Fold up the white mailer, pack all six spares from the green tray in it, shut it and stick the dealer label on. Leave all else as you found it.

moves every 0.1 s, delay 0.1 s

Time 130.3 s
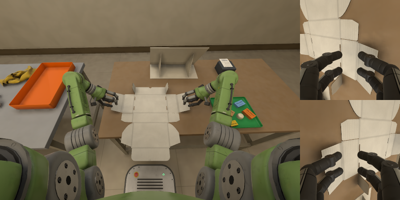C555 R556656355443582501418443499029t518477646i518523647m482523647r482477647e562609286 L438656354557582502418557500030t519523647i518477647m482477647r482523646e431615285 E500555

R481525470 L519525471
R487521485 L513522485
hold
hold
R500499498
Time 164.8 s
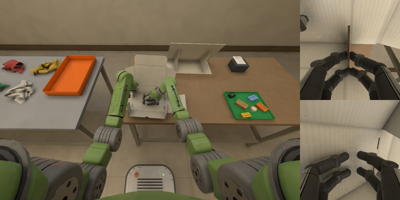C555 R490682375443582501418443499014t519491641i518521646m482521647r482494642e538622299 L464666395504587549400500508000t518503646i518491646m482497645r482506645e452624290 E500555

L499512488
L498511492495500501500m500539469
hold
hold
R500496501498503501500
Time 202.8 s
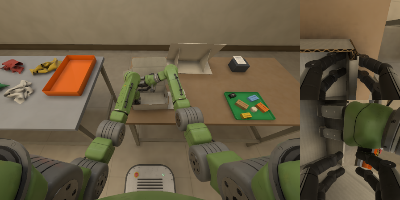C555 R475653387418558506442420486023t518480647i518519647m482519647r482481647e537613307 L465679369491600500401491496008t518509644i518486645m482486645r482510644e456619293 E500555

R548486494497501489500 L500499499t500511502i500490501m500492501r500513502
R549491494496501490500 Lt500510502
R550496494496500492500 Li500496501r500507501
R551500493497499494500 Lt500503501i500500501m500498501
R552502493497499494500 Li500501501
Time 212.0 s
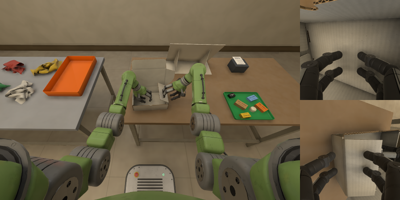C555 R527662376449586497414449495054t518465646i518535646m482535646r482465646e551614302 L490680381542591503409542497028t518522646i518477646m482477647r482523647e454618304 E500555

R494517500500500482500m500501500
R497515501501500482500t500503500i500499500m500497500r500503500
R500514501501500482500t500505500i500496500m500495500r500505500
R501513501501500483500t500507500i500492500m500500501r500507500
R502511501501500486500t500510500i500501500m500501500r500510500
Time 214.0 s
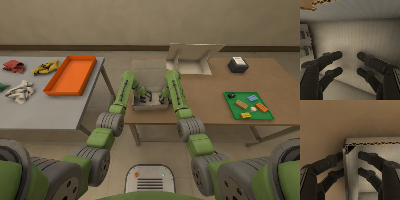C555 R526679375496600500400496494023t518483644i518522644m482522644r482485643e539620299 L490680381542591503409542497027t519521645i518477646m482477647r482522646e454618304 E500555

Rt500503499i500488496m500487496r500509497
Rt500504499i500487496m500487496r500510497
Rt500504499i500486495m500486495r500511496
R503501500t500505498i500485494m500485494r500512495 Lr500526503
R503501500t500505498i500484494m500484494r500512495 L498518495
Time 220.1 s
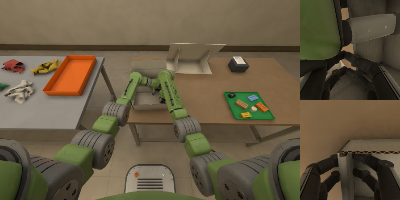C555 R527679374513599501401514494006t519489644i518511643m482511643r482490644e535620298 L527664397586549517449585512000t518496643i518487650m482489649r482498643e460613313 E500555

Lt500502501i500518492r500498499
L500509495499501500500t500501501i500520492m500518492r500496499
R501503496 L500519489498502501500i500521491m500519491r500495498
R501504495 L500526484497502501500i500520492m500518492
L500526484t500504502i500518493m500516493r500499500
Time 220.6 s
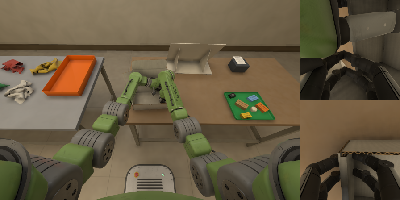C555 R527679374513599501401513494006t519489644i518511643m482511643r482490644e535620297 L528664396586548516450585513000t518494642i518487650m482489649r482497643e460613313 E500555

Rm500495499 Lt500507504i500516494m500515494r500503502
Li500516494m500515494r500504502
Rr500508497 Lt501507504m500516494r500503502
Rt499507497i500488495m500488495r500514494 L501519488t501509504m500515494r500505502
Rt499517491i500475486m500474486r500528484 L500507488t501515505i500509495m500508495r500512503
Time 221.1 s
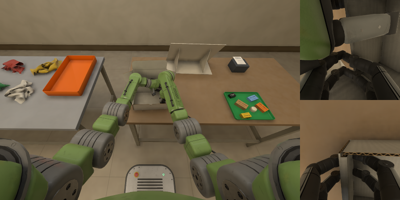C555 R528679374513599502401514494006t519489644i518511643m482511643r482490644e536620298 L527665396586548516450586513000t518492641i518485650m482487650r482495642e460613314 E500555

R501503499t500523486i500467479m500467478r500536476 L498494489t501523505i500498496m500497497r500521504
Rt500523486 L493482491498501503500t501525505i500491497m500489498r500525504
L483475493499500505500t500526504m500487499r500520502
R501501498 L469475491498499508500t500518502r500511501
L458477489496499511500t500507500
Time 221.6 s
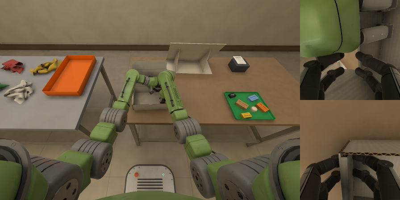C555 R527679373513599501401513494003t518491643i518510642m482510642r482491643e535620296 L521657391583554514445583510025t518521646i518479647m482479647r482521646e457616307 E500555

R501501498 L453480488495499512500t501500500
R501500498 L454484488495499513500t500497500
L459489487495499516500t500498500
L465495486496499517500
L470500486496500518500
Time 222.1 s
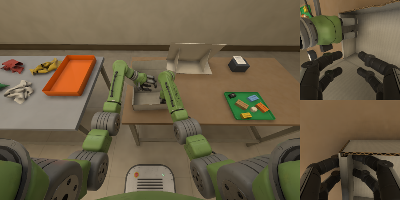C555 R528679372513599501401513494003t518491643i518510642m482510642r482491643e536620296 L498649385567573512426567502030t519523647i518477647m482477646r482523647e451614301 E500555

R501499499 L473503486496500519500
L475505485496499519500
R500499499 L475506485496499519500
L475507485496499519500
R500498499 L475507485496499519500
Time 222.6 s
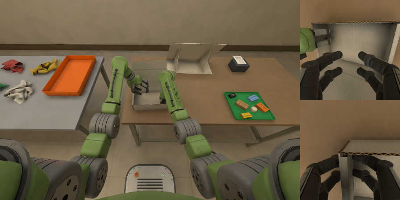C555 R528679372513599501401513494003t518491643i518510642m482510642r482491643e535620296 L483652378539592507408540498030t519523646i518477647m482477646r482523647e451612298 E500555

L474507484496499519500
L475507485496499519500
R500499499 L476508485496499519500
L479510487497499517500
R500498499 L486519491498500511500
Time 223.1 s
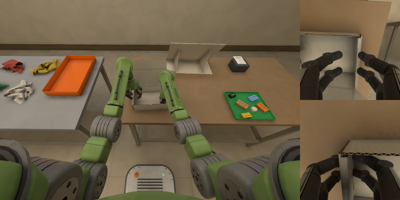C555 R528678372513599501401513494003t518491643i518510642m482510642r482491643e535620296 L469657370507600501400507494030t519523646i518477647m482477646r482523647e454611295 E500555

L492527495499500506500
L496531497
R500499499 L499531498
L500531499
L500527499
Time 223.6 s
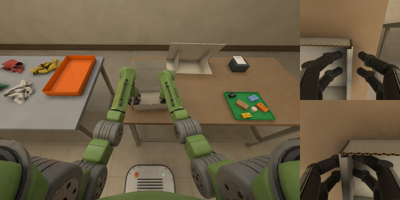C555 R528678372513599501401513494003t518491643i518510642m482510642r482491643e535620296 L466672368500600499400500494030t519523646i518477647m482477646r482523647e454617293 E500555

L500515499
hold
hold
Lt500496500i500504500m500503500r500496500
Lt500495500i500505500m500504500r500495500
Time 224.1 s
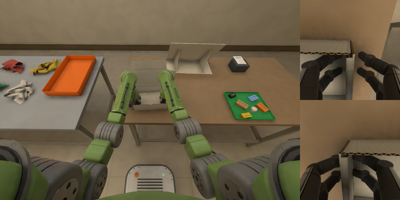C555 R528678372513599501401513494003t518491643i518510642m482510642r482491643e535620296 L466678368500600500400500494030t519523646i518477647m482477646r482523647e454620292 E500555

Li500505500m500504500r500495500
Lt500495500i500505500m500504500r500494500
Lt500495500i500505500m500504500r500495500
Lt500495500i500505500m500504500r500494500
Lt500495500i500506500m500504500r500494500
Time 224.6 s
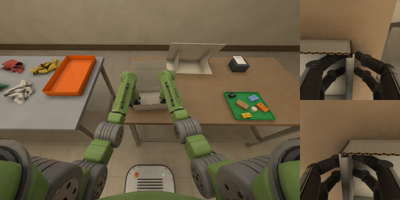C555 R528678372513599501401513494003t518491643i518510642m482510642r482491643e535620296 L466678368500600500400500494014t519515646i518485647m482482646r482515647e454620292 E500555

Lt500495500i500506500m500504500r500494500
Lt500495500i500501499m500504500r500494499
Lt500495500i500500499m500504500r500494500
Lt500501500m500505500r500499499
Lt500492496i500515494m500512495r500488494
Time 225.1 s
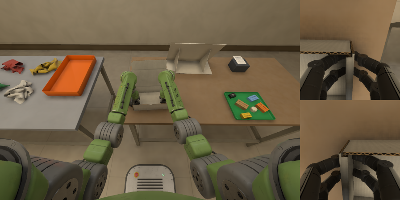C555 R528678372513599501401513494003t518491643i518510642m482510642r482491643e535620296 L466678368500600500400499494007t519509647i518486647m482486647r482509647e454620292 E500555

Lt500480489i500533483m500529484r500472483
Lt500470481i500544470m500541471r500459469
Lt500469480i500543469m500541470r500457468
Lt500470480r500458468
hold
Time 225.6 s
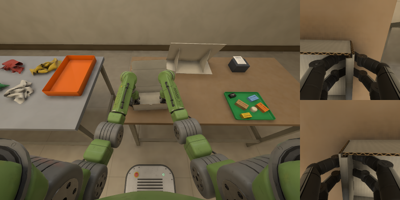C555 R528678372513599501401513494003t518491643i518510642m482510642r482491643e535620296 L466678368500600500400500494002t519507646i518489646m482489646r482507646e454620292 E500555

hold
hold
hold
R501498498 L500499498
R501497497 L499498496
R501498497 L499497496
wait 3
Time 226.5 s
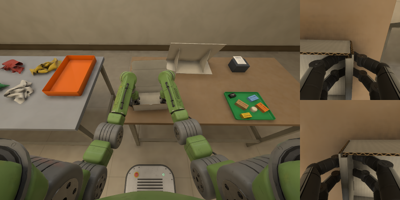C555 R528678372513599501401513494003t518491643i518510642m482510642r482491643e536620296 L466677368500600500400500494002t519507645i518489646m482489646r482507646e454621291 E500555

R501488499 L499488499
R501476499 L499477499
R501471499 L500472499
R501472499 L500473498
R501472499 L499472499
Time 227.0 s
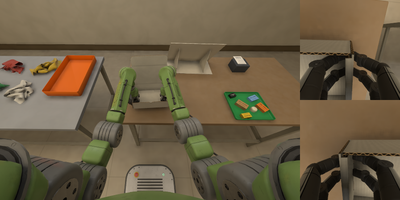C555 R528668372513599501401513494003t518491643i518510642m482510642r482491643e536617296 L466668368500600500400500494002t519507645i518489646m482489646r482507646e454618292 E500555

R501473499 L499473499
R501473499i499468480m499467478r499534476 L499472499
R501472499 L499472499
R501471499 L499472499
R501474499 L499474499
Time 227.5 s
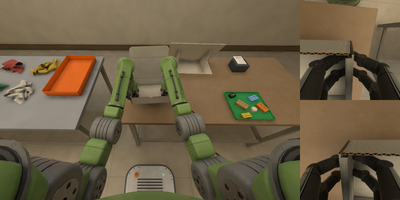C555 R528654372513599501401513494003t518491643i518510642m482510642r482491643e535610297 L466654367500600500400500494002t519507645i518489646m482489646r482507646e454610293 E500555

R501484499 L499484499
R501493499 L499494499
hold
Li500543470m500541469r500459469
hold
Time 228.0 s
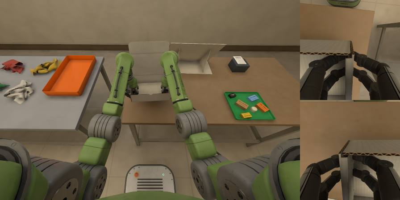C555 R528649372513599501401513494003t518491643i518510642m482510642r482491643e535606298 L466649368500600500400500494002t519507645i518489646m482489646r482507646e454606294 E500555

R501499499 B502494500
B505484499
B508472499
B511462499
R507500500500500500500 L506499500 B514453498
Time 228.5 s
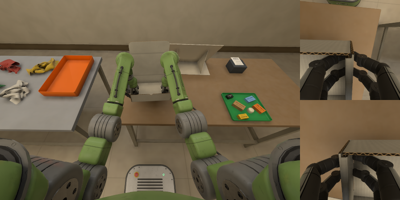C555 R529648372514599501401514494003t518491643i518510642m482510642r482491643e538606299 L467649368501600500400501494002t519507645i518489646m482489646r482507646e457606295 E500555

Rt501522487i499468480m499467478r499535476 B516446498
R502499499i499469480m499467478r499535476 B518441498
Ri499469480m499467478r499535476 B518440498
Ri499468480m499467478r499535476 B518440497
Ri499468480m499467478r499535476 B517442497
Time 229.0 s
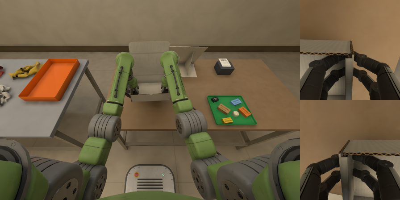C555 R528649372514599501401514494003t519491643i518510642m482510642r482491643e532606297 L466649367500600500400500494002t519507645i518489646m482489646r482507646e451606293 E500555

B516447498
B514454498
B511463499
L495499498 B508473499
B505484499
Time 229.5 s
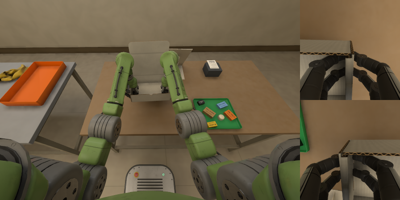C555 R527649371513599501401513494003t519491643i518510642m482510642r482491643e532606297 L465649367499600499400499494002t519507645i518489646m482489646r482507646e451606293 E500555

hold
hold
hold
hold
hold
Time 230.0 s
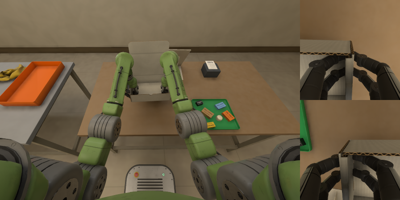C555 R528648372514599501401514494003t519491643i518510642m482510642r482491643e536606298 L466649368500600500400500494002t519507645i518489646m482489646r482507646e455606294 E500555

hold
hold
hold
hold
R512509491500501500500 L512509493500501500500
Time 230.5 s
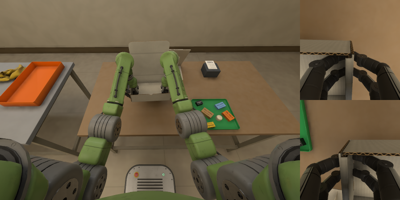C555 R528649372513599501401514494003t519491643i518510642m482510642r482491643e535606298 L466649367500600500400500494002t519507645i518489646m482489646r482507646e454606294 E500555

R525519485500502500500 L525519489500502500500
R531523482500502500500 L532522487501502500500
R531522482500502500500 L532521487501502500500
R530523482500502499500 L531523487i500542471
R527523483500502499500 L528523488501502499500
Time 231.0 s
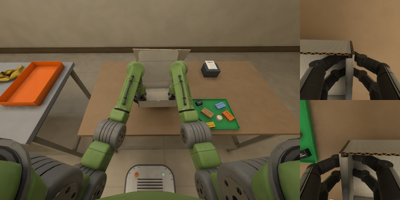C555 R541659364513599500401513497003t519491643i518510642m482510642r482491643e540614290 L479659362499600500400499497002t519508646i518489646m482489646r482507646e458611290 E500555

R519521487 L520521491501502499500
R512519491500501500500 L512518494
R506516495 L506515497
R502515497 L502514498
R500513499 L500513499
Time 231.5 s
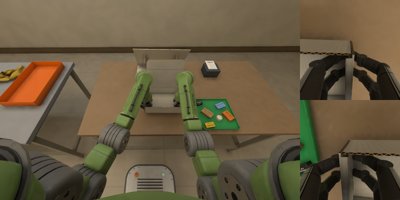C555 R549670360514599500401514499003t519491643i518510642m482509642r482491643e544621284 L488670359500600500400500499002t519508646i518489646m482489646r482507646e461617287 E500555

R500513499 L499512499
R500514499 L499512499
R499512499 L499511499
R500507498 L500507499m500542468
hold
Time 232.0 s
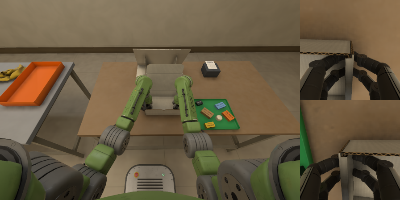C555 R550677360514599500401514499003t519491643i518510642m482510642r482491643e544624283 L488677359500600500400500499002t519507646i518489646m482489646r482507646e461620287 E500555

hold
R499499499 L499499499
hold
R499499499500500499500
R500499499t500512494i500483492m500482491r500520490 L500499499500500500500t500484492i500524489m500524487r500477488
Rt500501500i500499500m500499500r500501500 Lt500499500i500501500m500501500r500499500
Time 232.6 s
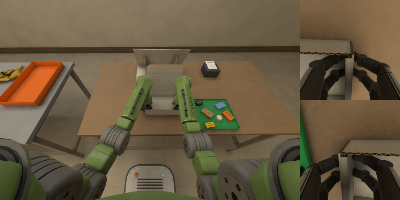C555 R549678359514599500401514500003t519491643i518510642m482509642r482491643e544624283 L488677359500600500400500499002t519508646i518489646m482489646r482507646e461620286 E500555

Rt500499500i500501500m500501500r500499500 Lt500501500i500499500m500499500r500501500
Rt500499500i500501500m500501500r500499500 Lt500501500i500499500m500499500r500501500
Rt500499499i500501499m500501499r500499499 Lt500502499i500499499m500499499r500501499
Rt500498500i500502500m500502500r500499500 Lt500502499i500498499m500499499r500502499
Rt500492501i500508502m500507502r500492501 Lt500510500i500492500m500492500r500511500
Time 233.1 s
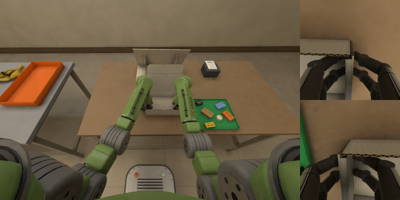C555 R550678359514599500401514499008t519488644i518512643m482512643r482488644e544624283 L488677359500600500400500499008t519510646i518486647m482486646r482510647e461620287 E500555

Rt499491502i500511503m500509503r500491502 Lt500512501i500488500m500487500r500513500
Rt499492502i500510503r500491502 Li500491501m500490501
Ri500505502 Li500496500m500496500
Rt500498501m500503501 Lm500501500r500502500
Li500501500m500502500
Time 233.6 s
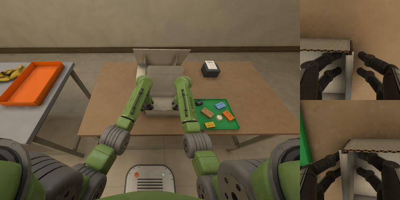C555 R550677360514599500401514499029t518479646i518523646m482521646r482478646e544624283 L488677359500600500400500499031t519523647i518476647m482475646r482523646e461620287 E500555

R499496499500500501500 L499490499
R500490499t500499500r500499500 L499473499
R500482499500500502500 L499460499
R500474499500500504500 L499457499
R500470499500500504500 L492459500500500499500
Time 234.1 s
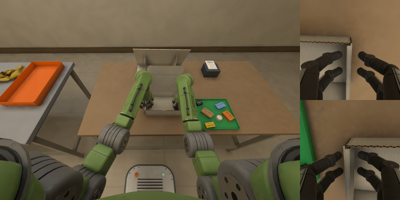C555 R550672359512599500401512499030t518477646i518523646m482522646r482477646e544623283 L488665359500600501400500499030t519523647i518477647m482477646r482523646e461616287 E500555

R500469499500500504500 L480462501499500496500
R500469499500500504500 L467468502499500494500e484489504
R500469499500500504500e502490503 L457475503500500493500e479492502
R499469499499500504500e502498505 L452481504500500492500e477491502
R499469500499500504500e502500508 L451481504499500491500e477489504
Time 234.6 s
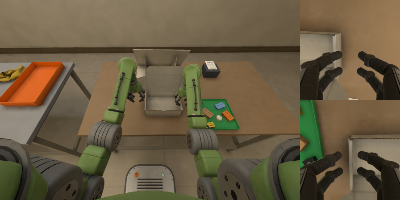C555 R550656359504600501400504499030t518477646i518523646m482522646r482477646e546616284 L473649361510600501400510499030t519523647i518477647m482477646r482523646e455609287 E500555

R500476500499500503500 L463485502499500494500
R501488500 L482492501500500497500
hold
hold
L501500498500500501500
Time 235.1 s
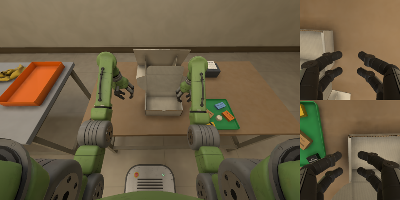C555 R550648359501600500400501499030t518477646i518523646m482522646r482477646e547613287 L460643362518598500402518499030t519523647i518477647m482477646r482523646e448605288 E500555

R511501496500497500500t500494500i500506500m500507500r500494500
R531504490500492500500t500493500i500507500r500493500e511502493 L500499499
R547506485500488500500e516501488 Le500500502
R552506483500486500500m500503500e517500488 L501499499e500502502
R551506483500486500500 Le500500501
